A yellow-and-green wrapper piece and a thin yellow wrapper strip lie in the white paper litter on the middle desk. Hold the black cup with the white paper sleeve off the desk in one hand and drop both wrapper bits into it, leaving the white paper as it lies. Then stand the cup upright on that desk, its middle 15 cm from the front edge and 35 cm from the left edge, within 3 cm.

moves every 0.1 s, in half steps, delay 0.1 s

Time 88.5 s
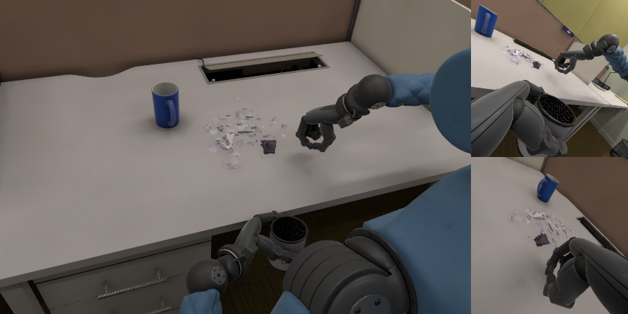C542 R555663445499600491429506570000t517540607i524550608m506543573r487541564e651618444 L533669379591538516517500401069t517499623i527411626m506416625r484416621e492662270

R482500564509508500500i500498499m500500497 L421432479500510500500e463470503
R483502561507508499500m500500497r500501498 L417436484500508500500
R487500553507508499500t500501499i500498499 L414444500501500498500
R489502543507506499500i500499499 L409458520501490498500
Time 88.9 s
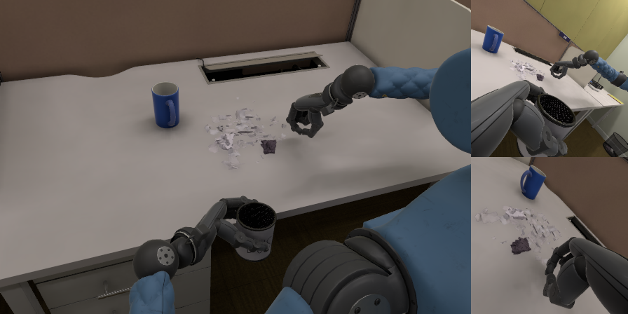C542 R550664459500600497433503575000t517540607i524550609m506544569r487541561e647617444 L515655375592538510511500401069t517499623i527411626m506416625r484416621e484655270

R492500532504504500500 L411476541500480500500
R497498521504502502500 L415488551500474500500
R499498511 L419494557500472500500
L420496560500470500500
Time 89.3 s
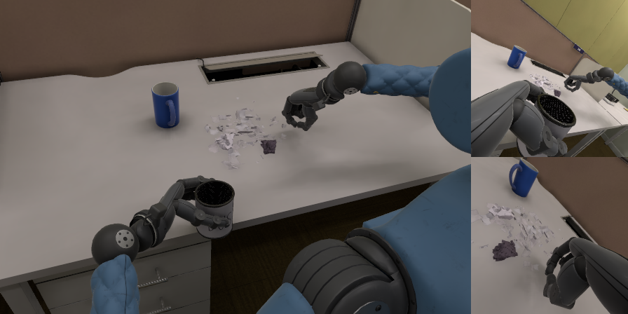C542 R549664466500600500435500576000t517539607i524550608m506544568r487542561e644617444 L495650385589537524526500403069t517499623i527411626m506416625r484416621e478652276

L419496562500470500500
L420494560500470500500e470482537
L420494560500470500500
L420496560499470502500
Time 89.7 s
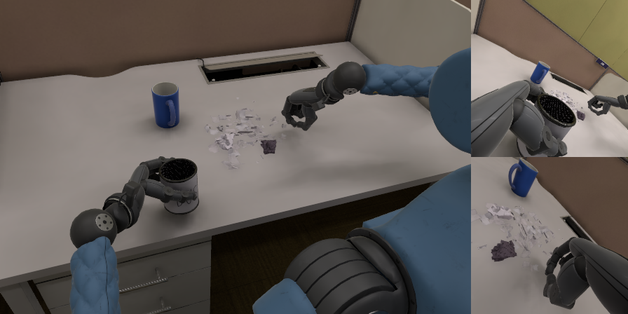C542 R548664466500600500435500576000t517539607i524550608m506544568r487542561e644617444 L476650399582537543546500411069t517499623i527411626m506416625r484416621e472650283

L426498556499470502500
Ri500498499 L435500550500474500500
L457508535500482500500
L478516519500488500500
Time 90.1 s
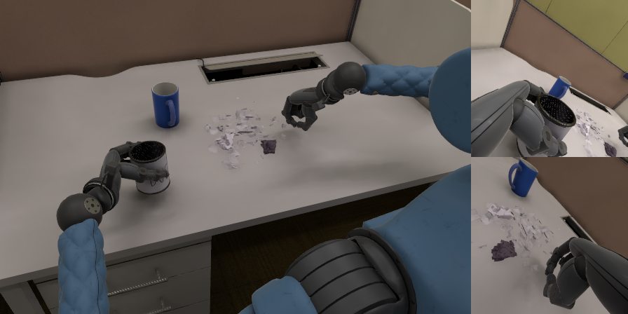C542 R548664466500600500435500576000t517539607i524550608m506544568r487542561e644617444 L460650412572537558563500422069t517499623i527411626m506416625r484416621e467647292

L493512506
hold
hold
hold
L503496499
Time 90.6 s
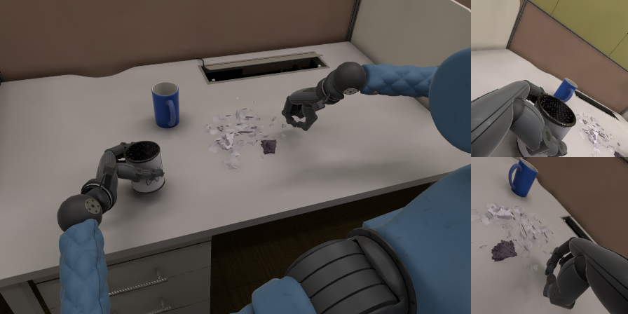C542 R548664466500600500435500576000t517539607i524550608m506544568r487542561e644617444 L458652413570537561565500424069t517499623i527411626m506416625r484416621e467648294

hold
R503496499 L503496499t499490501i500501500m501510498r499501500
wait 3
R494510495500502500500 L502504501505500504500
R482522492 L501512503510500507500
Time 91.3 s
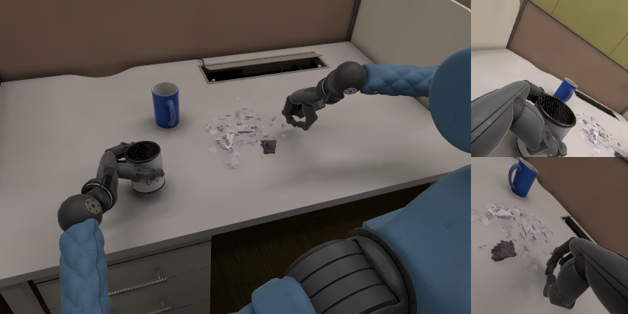C542 R549664466500600500435500576000t517539607i524550608m506544568r487542561e644617444 L458652414570537561566500424069t516499624i527412626m506416625r484416621e467648294

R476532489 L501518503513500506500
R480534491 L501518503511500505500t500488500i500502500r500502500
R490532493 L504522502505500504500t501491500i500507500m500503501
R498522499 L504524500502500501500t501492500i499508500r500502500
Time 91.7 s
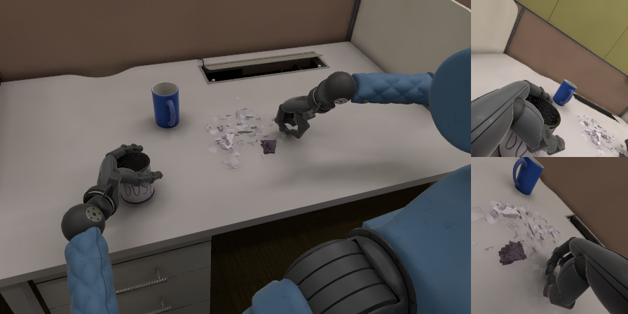C542 R544671464500600500436500577000t517539607i524550608m506544568r487542561e639620443 L457656415569535564565509425058t516492624i527410625m506424623r484417621e471655295

R500510500 L503522499i500505500r500502500
Rt501503499i500498499m500500501r500500501 Lt499494500i500504501r500501500
R494502504t502506498i500495498m500501500r500500499 Lt499498500i500501501m500500499
R487502509i500494497m500501498r500500498 L504518500t499500500i500500501m500499499r500498500
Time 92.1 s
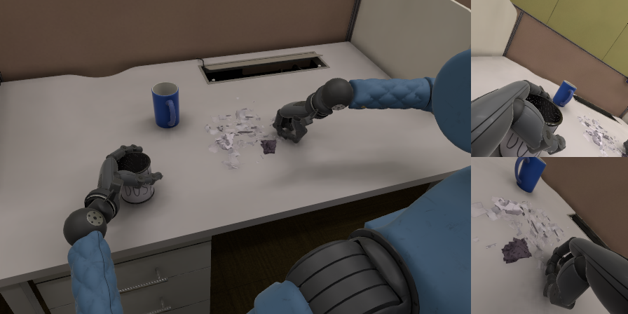C542 R543674464500600500436500577000t517539607i524550608m506544568r487542561e638622442 L457657415568535565565512425058t518492624i528410625m506425625r484419621e473657296

R483502514m500500497 Lt499501500i500501500m500498500r500497500
R483502514m500500497r500501497 Lt499501500i500501500m500497500r500496500
R483502512m500500497 Lt499501500i500500501m500496500r500496500
R483502512 Lt499504500i500497500m500492500r499493500
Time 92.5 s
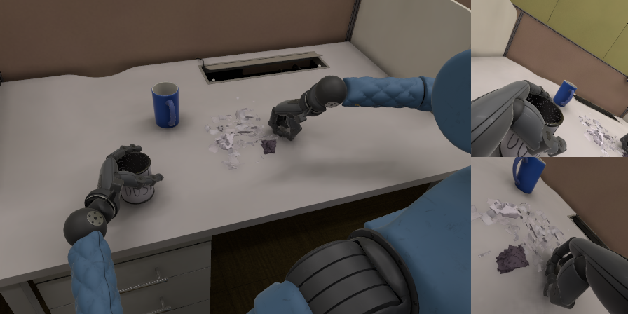C542 R540674467500600500436500577000t517540607i524549608m506544566r487542558e634622442 L457657415567535565566512425064t518495624i528406624m506424624r484416621e472657296

R483502512m500501498 Lt499510500i501494501m500482501r499487500
R484502515 Lt499515498i501492499m500477500r499487500
R485502513 Lt499517496i501494499m500479500r499488500
R486500511 L503514497t500512496i500499499r499492500
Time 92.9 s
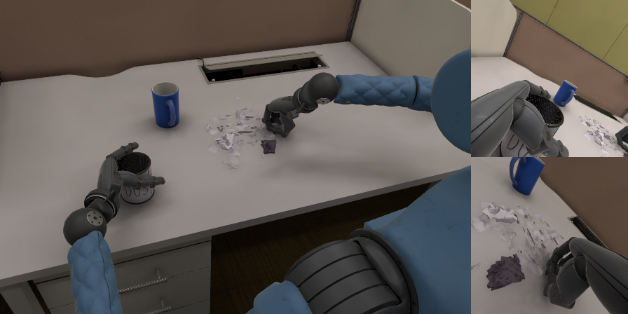C542 R536674470500600500436500577000t517540607i524549608m506545563r486543557e630621441 L457657415567536565565513425093t517508623i529392623m506406625r483404621e472657296

R492490507 L494512489t500507497m500494500r499493500
R501478503r500500499 L480508476t501501499i500502500
R512466503 L466500463t501497501
R526458505t502506498 L456476456t500495503i500499500
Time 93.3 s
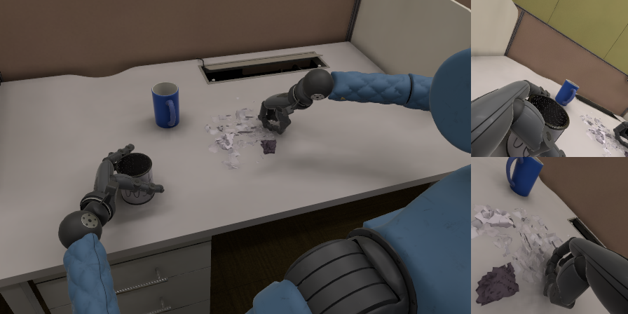C542 R534672472500600500436500577000t517540607i524549608m506545563r486543557e627620440 L454659413568536564565511425096t517520618i529394623m506393625r482394621e473657295

R540458509 L455460455t500495503i500498499
R544464514i500495497 L457450459t500496502
R539474511 L468452470t500497501
R528482506t501502499i500499499r500501500 L482462481e485476495
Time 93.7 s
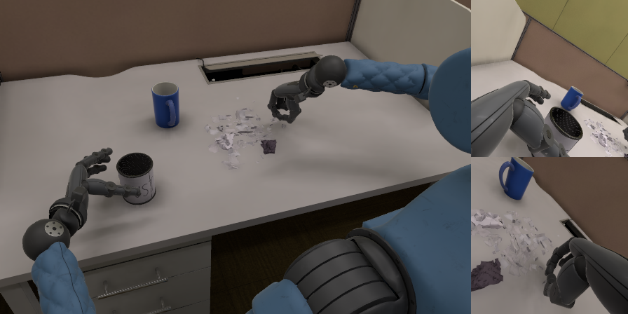C542 R541664474500600500436500577000t517540607i524549608m506545563r486542556e635616442 L444651403568535564565510425096t517515621i529394623m506393625r482393621e471653292

R514488502t501501499m500499502r500500502 L493478490
Ri500499499m500499503r500499503 L500492496
Ri500499499m500499504r500499504
Rr500499503
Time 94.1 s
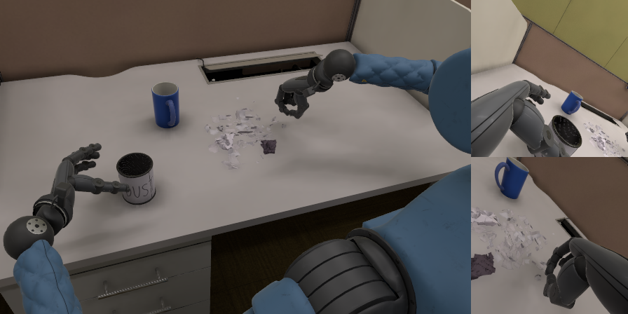C542 R544662475500600500436500577000t517540607i524550609m506544565r487542558e638615443 L441647401569535564565510425096t517513622i529394623m506393625r482393621e469650290

Rm500500502
hold
Rm500500501 L504496500
L506496501
Rt500501499
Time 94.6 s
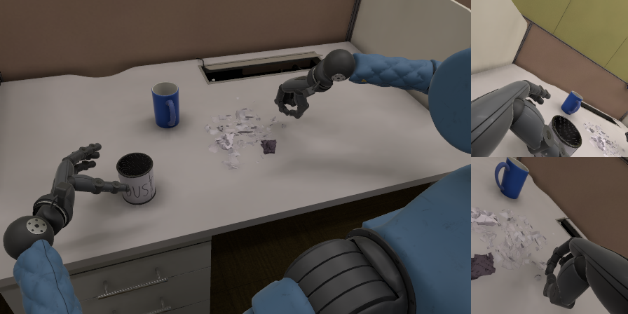C542 R544662475500600500436500577000t517540607i524550608m506544568r487541561e638615443 L441647401569535564565510425096t517513622i529394623m506393625r482393621e469650290

Ri500499499
hold
hold
hold
hold
hold
hold
hold
hold
hold
hold
hold
hold
Rt501502500
hold
hold
hold
hold
hold
hold
hold
Rt501501499
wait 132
R509494500498502504500 L504504500497500501500
R515488500494504508500t500495506i500505507m500500501r500500501 L508510502496500500500
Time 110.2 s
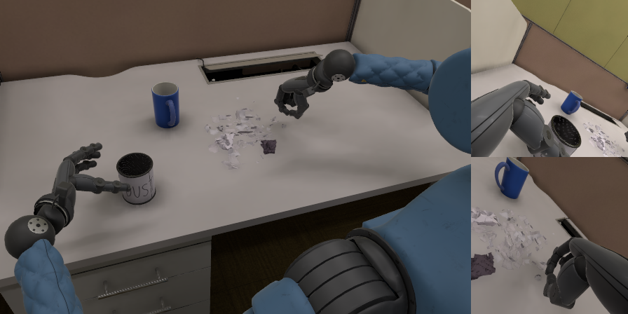C542 R544662475500600500436500577000t517540607i524551608m506544568r487541561e638615443 L442647401569535564565510425096t517513622i529394623m506393625r482393621e469650290

R523484502490506513500t499477516i502529518m500500504r500499504 L510518502495500498500
R531480503487506518500t500456516i504547516m500500506r500499505 L512526503495500498500
R538476504485508524500t501458509i504544506m500500505r500499505 L516532507493500497500
R540472505484508526500t501471499 L521530512491500496500
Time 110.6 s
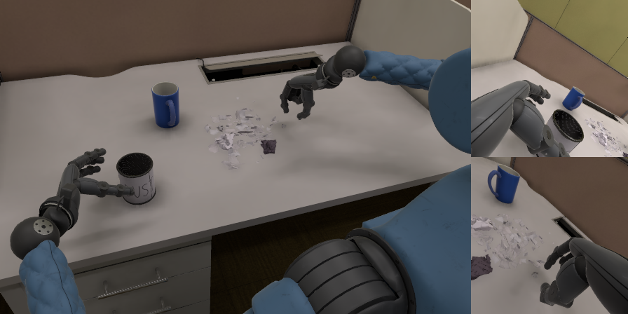C542 R548659476491599493439499579027t516518623i526579627m506544572r487540564e645616444 L443651402569536563565506425096t517513622i529394623m506393625r482393621e469650290

R540472503484508526500t501486497i501510497r500500501 L522524514
R542474504481510527500 L523518517496500498500
R542474504481510527500 L523512517
R540474503482508525500 L524506515
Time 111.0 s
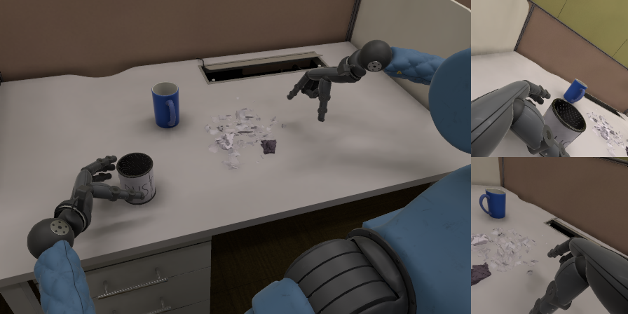C542 R556653477470594482445498584069t517488622i529602625m506544575r487540567e659619443 L448658405570537561565500424096t517513622i529394623m506393625r482393621e470651291

R537476501485508524500 L522502514
R532480502486508520500 L520502514
R525486503489504515500 L518502513
R517490501493502510500 L516500509
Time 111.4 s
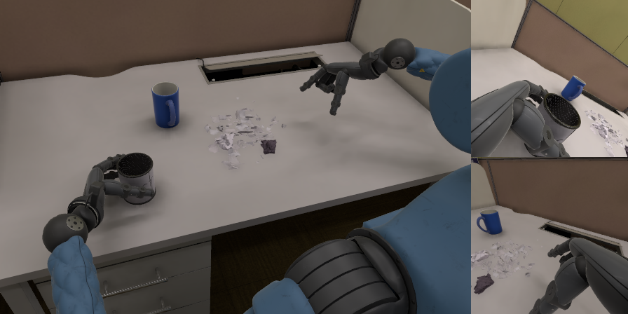C542 R563648477453584474451499587070t517487622i529603625m506544575r487540567e671621440 L452660409570538561565500424096t517513622i529394623m506393625r482393621e470652293

R509492500498502505500 L509498504
hold
L501498498
Lt500491502i499508502m500503500r500503500
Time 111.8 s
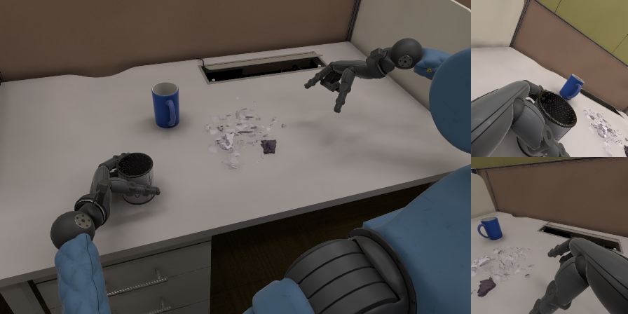C542 R565647478448581472452500588070t517487622i529603625m506544575r487540567e674622439 L454660410570538561565500424096t517513622i529394623m506393625r482393621e470653293

Lt500485502i499514502m500508500r501508500
Lt500483501i498516501m500512500r501511500
Lt500492500i499511500m500512500r501511500
Lt500496500i500504500m500511500r501511500
